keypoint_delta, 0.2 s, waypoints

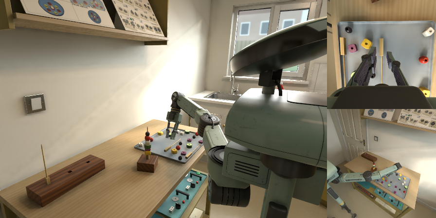R 49 485 1131, -20 93 -32, -85 0 53, 27. Base. Camera 574, 0 27 96, 100 -1 0

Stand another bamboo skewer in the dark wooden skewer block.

R499509501501500500501500500 B500500500
